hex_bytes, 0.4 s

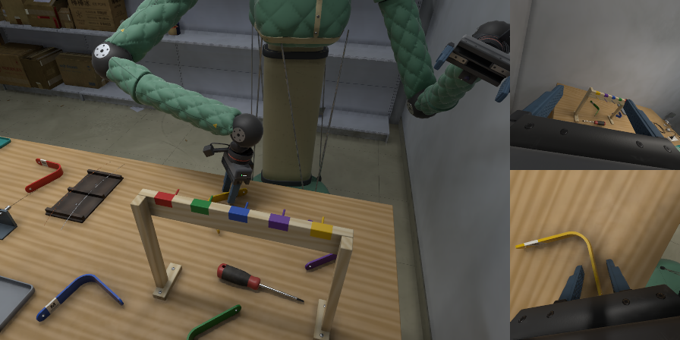R -77 653 728, -26 96 -10, -36 0 93, 42. L 401 250 598, -60 7 -80, -78 -29 56, 110. Camera 673, 0 61 79, 100 0 0

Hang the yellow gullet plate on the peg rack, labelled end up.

7FD80681B7F87FB7FFFC6800801801800800800000
